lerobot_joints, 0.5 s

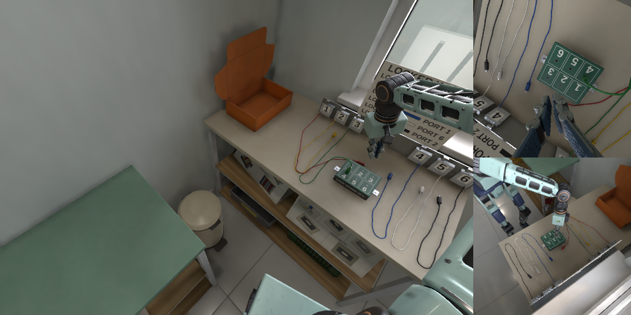R joints 28 67 59 76 -75 71 14, 667 -29 927, 14 -25 -96, -44 85 -28, 7. Torso joints 409. Base. Camera -14 170 1539, 55 29 -78, 47 -88 0
{"j1.pos": 27.6, "j2.pos": 67.1, "j3.pos": 59.0, "j4.pos": 76.2, "j5.pos": -75.3, "j6.pos": 71.3, "j7.pos": 14.2, "grip.pos": 5, "t1.pos": 409.2, "forward.pos": 0.0, "left.pos": 0.0, "turn_left.pos": 0.0}

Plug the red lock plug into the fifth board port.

{"j1.pos": 15.1, "j2.pos": 79.8, "j3.pos": 59.7, "j4.pos": 44.4, "j5.pos": -74.8, "j6.pos": 82.0, "j7.pos": -48.4, "grip.pos": 28, "t1.pos": 409.5, "forward.pos": -0.1, "left.pos": -0.1, "turn_left.pos": 0.0}
